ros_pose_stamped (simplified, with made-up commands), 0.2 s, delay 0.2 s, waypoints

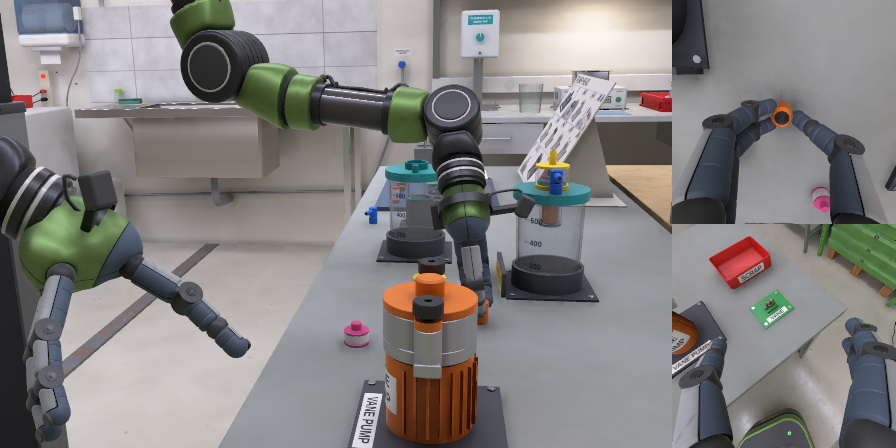R 495 -295 129, 69 -24 -68, -33 -94 0, 126, tips 0 -75 146, 12 74 147, -12 74 147. L 621 186 31, 15 4 -99, 26 -96 0, 15, tips 0 16 145, 12 -16 147, -12 -15 147. Base. Camera 810 -653 351, -41 88 -25, 91 41 -2
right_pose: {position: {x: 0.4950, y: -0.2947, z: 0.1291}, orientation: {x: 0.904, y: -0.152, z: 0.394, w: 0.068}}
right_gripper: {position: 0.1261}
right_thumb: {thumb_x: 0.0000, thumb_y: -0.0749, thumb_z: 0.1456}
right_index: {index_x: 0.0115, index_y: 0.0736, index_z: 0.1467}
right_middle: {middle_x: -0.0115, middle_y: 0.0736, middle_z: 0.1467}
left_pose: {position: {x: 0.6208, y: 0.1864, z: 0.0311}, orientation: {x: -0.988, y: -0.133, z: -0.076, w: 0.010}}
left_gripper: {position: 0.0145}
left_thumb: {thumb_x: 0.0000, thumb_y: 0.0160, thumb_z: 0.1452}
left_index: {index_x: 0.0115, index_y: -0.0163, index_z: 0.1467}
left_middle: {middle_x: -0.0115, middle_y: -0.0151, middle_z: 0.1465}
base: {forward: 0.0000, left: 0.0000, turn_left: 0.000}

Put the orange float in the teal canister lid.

right_pose: {position: {x: 0.4943, y: -0.2951, z: 0.1293}, orientation: {x: 0.904, y: -0.153, z: 0.394, w: 0.066}}
left_pose: {position: {x: 0.6208, y: 0.1863, z: 0.0464}, orientation: {x: -0.988, y: -0.133, z: -0.076, w: 0.010}}
left_gripper: {position: 0.0000}
left_thumb: {thumb_x: 0.0000, thumb_y: 0.0077, thumb_z: 0.1421}
left_index: {index_x: 0.0115, index_y: -0.0084, index_z: 0.1440}
left_middle: {middle_x: -0.0115, middle_y: -0.0089, middle_z: 0.1442}
base: {forward: 0.0000, left: -0.0001, turn_left: 0.000}
